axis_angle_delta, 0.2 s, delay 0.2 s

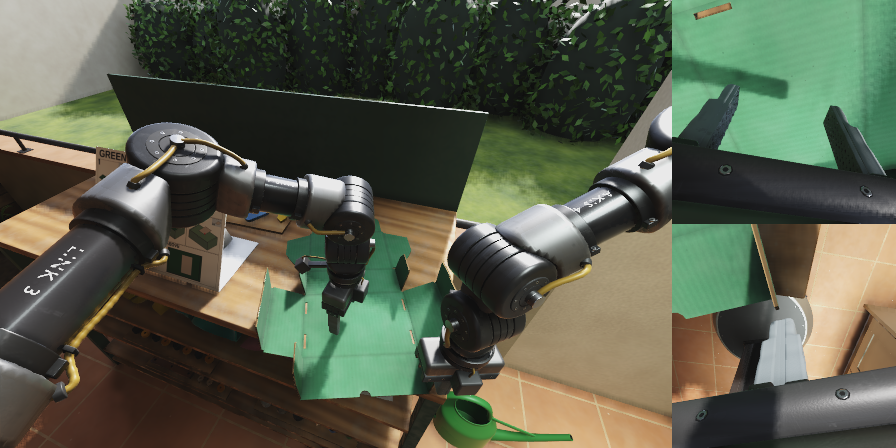R 358 -167 927, 0 0 -100, 9 -100 0, 0. L 509 7 907, 1 2 -100, 93 -38 1, 78. Base. Head 3 39. Camera 137 4 1454, 78 4 -63, 5 -100 0

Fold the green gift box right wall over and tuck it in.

right position: 0.0 0.1 0.0; gripper: 0.0
left position: -0.3 -0.3 -3.2; rotation: -0.19 0.16 0.97 5.6
base: 0.0 0.0 0.0
head: -0.1 0.0
